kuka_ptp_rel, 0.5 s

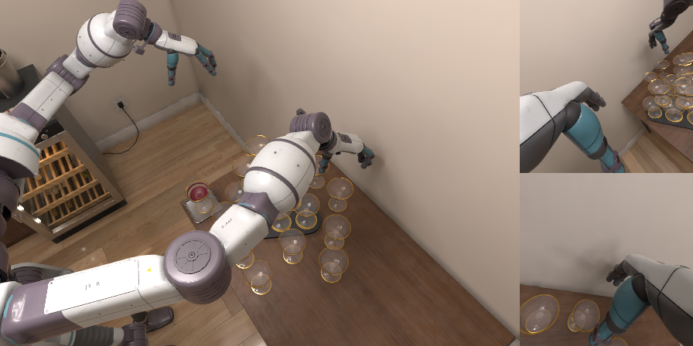R joints 110 9 -93 53 -118 65 -123, 990 36 236, -1 0 -100, 99 -11 -1, 110, tips 22 -7 153, 29 123 155, 6 123 155. L joints 62 71 -13 118 69 -91 31, 620 445 405, 0 0 -100, -100 0 0, 119, tips 21 13 152, 30 -130 154, 6 -130 154. Torso joints 495. Camera 644 -530 1123, 8 58 -81, 95 -29 -11

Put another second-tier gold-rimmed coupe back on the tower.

R: PTP_REL {A1 -5.17, A2 -1.49, A3 -2.19, A4 -3.47, A5 -2.85, A6 -5.42, A7 1.68}
L: PTP_REL {A1 -0.09, A2 0.07, A3 0.06, A4 0.06, A5 0.04, A6 0.04, A7 0.04}
